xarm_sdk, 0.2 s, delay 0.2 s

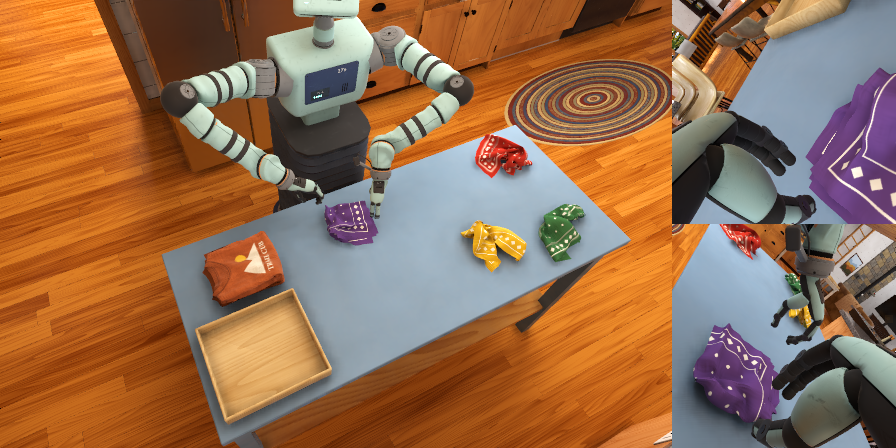R 378 -198 971, 9 16 -98, 48 86 18, 30, tips 13 18 104, 18 60 105, 4 61 105. L 465 -15 927, -1 0 -100, -90 44 1, 30, tips 13 -18 104, 18 -61 105, 3 -61 105. Base. Camera 1184 -519 2098, -50 26 -82, 42 91 3
right.set_servo_cartesian([378.2, -198.3, 971.1, 169.7, 0.0, 151.0])
right.set_gripper_position(319)
right.move_thumb(13.1, 17.8, 104.1)
right.move_index(17.7, 60.4, 105.2)
right.move_middle(3.6, 60.9, 105.4)
left.set_servo_cartesian([465.1, -14.6, 927.2, 179.7, -0.1, -116.1])
left.set_gripper_position(318)
left.move_thumb(13.0, -17.9, 104.0)
left.move_index(17.5, -60.7, 105.3)
left.move_middle(3.3, -60.7, 105.1)
base.move(0.0, 0.0, 0.0)

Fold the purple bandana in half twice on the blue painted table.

right.set_servo_cartesian([378.2, -198.5, 971.0, 169.7, 0.0, 151.1])
right.set_gripper_position(322)
right.move_thumb(13.1, 17.6, 104.1)
right.move_index(17.8, 60.6, 105.4)
right.move_middle(3.6, 61.5, 105.5)
left.set_servo_cartesian([456.9, -29.1, 913.1, 180.0, -0.2, -107.6])
left.set_gripper_position(321)
left.move_thumb(13.0, -17.7, 104.0)
left.move_index(17.5, -60.5, 105.3)
left.move_middle(3.4, -61.0, 105.1)
base.move(0.0, -0.1, 0.0)
